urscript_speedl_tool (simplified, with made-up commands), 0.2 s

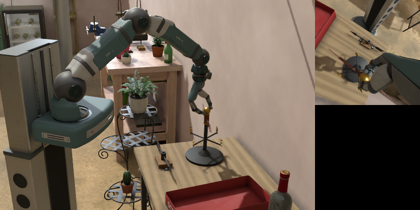R 218 657 1561, 60 80 -2, -80 60 2, 23, tips 16 27 124, 24 64 125, 6 67 125. Base. Camera 897, 0 38 93, 100 0 0

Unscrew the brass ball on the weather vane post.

speedl(in_tool([0.004, 0.000, -0.001, 0.03, -0.83, -1.08]), a=5)
rq_move(232)
set_thumb([0.000, 0.000, 0.000])
set_index([0.000, 0.000, 0.000])
set_middle([0.000, 0.000, 0.000])
set_base([0.000, 0.000, 0.00])
